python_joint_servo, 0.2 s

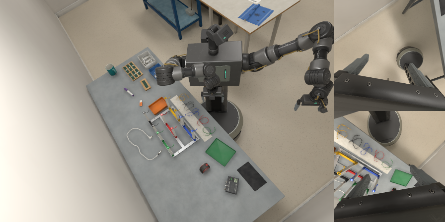R joints 130 2 -87 122 -69 36 -142, 320 3 1120, 0 0 -100, 0 100 0, 110. L joints -5 131 2 111 -69 36 120, 371 539 1120, 0 0 -100, 0 -100 0, 110. Torso joints 709. Base. Camera 1056 69 2327, -46 -26 -85, -14 97 -21
right.servo_j([2.277, 0.032, -1.514, 2.128, -1.207, 0.624, -2.476])
right.gripper.move(0.110)
left.servo_j([-0.081, 2.287, 0.034, 1.936, -1.210, 0.634, 2.098])
left.gripper.move(0.110)
torso.move(0.709)
base.move(0.000, 0.000, 0.000)

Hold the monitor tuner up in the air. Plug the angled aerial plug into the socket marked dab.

right.servo_j([2.279, 0.031, -1.511, 2.131, -1.206, 0.624, -2.470])
left.servo_j([-0.073, 2.285, 0.031, 1.940, -1.212, 0.632, 2.097])
base.move(0.042, -0.001, -0.030)
